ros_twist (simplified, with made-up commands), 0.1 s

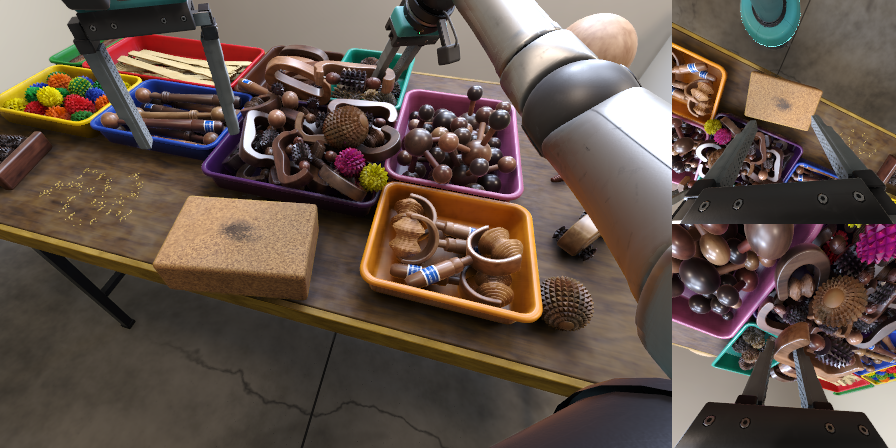R 629 -344 185, 48 9 -87, 0 100 10, 28. L 426 6 283, -1 -1 -100, 11 99 -1, 80. Camera 82 -28 492, 60 -23 -77, -36 -93 0

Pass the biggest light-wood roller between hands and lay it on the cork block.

right_twist: {linear: {x: -0.121, y: 0.196, z: 0.070}, angular: {x: -0.03, y: -0.02, z: 0.58}}
right_gripper: {position: 0.000}
left_twist: {linear: {x: 0.078, y: -0.014, z: -0.008}, angular: {x: -0.03, y: 0.03, z: -0.37}}
left_gripper: {position: 0.040}
